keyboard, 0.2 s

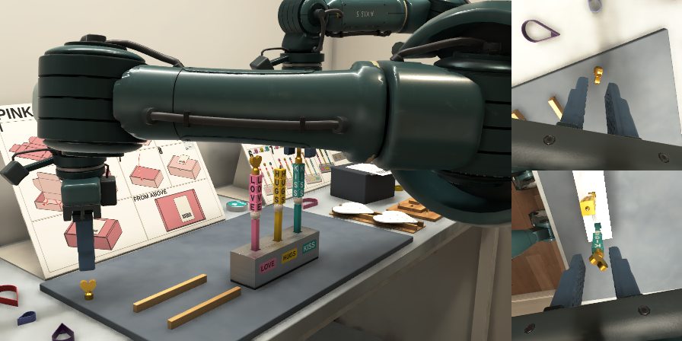R 73 165 894, 0 100 0, -80 0 60, 29. L -235 294 741, 0 100 1, -27 -1 96, 21. Base. Camera 370, 0 22 98, 100 -1 0

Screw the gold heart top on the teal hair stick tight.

R> a1 w1 q19 x6
